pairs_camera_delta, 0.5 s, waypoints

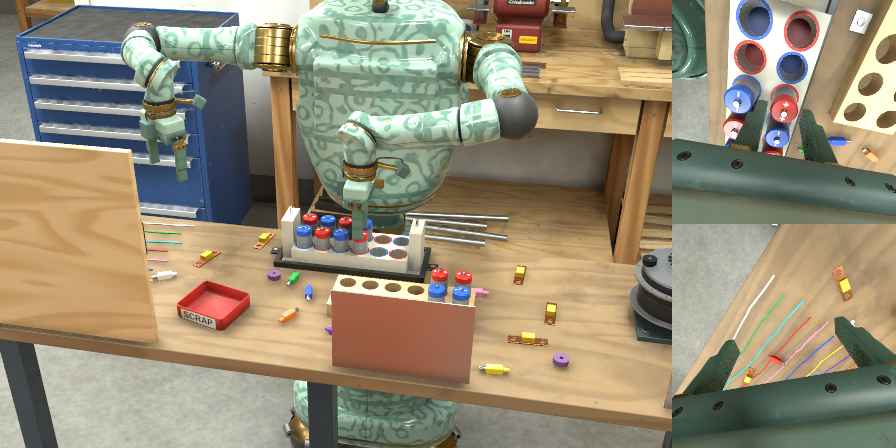R -362 -124 1757, 1 87 49, 63 37 -68, 110. L 49 8 1678, 1 87 50, -21 49 -85, 38. Base. Camera 917, -1 -87 -49

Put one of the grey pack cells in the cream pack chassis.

R: position x=+0 y=+0 z=+0 | L: position x=+59 y=-20 z=-79 rotation rx=+0.0 ry=+0.0 rz=-0.1
